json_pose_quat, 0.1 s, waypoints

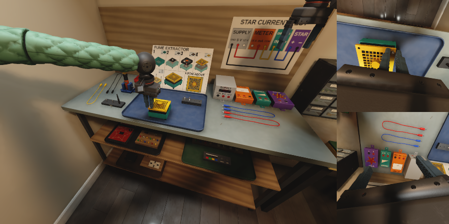R 672 -586 1146, 0 0 -100, 0 100 0, 110. L 687 26 881, 0 0 -100, 46 89 0, 15. Camera 146 -13 1260, 78 -8 -62, -11 -99 0
{"right": {"position": [0.672, -0.586, 1.146], "rotation": [0.001, 0.000, -1.000, -0.001], "gripper": 0.110}, "left": {"position": [0.687, 0.026, 0.881], "rotation": [0.000, -0.237, -0.971, -0.002], "gripper": 0.015}}

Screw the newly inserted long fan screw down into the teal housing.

{"right": {"position": [0.671, -0.586, 1.147], "rotation": [0.000, 0.000, -1.000, 0.000]}, "left": {"rotation": [0.001, 0.009, -1.000, -0.002]}}
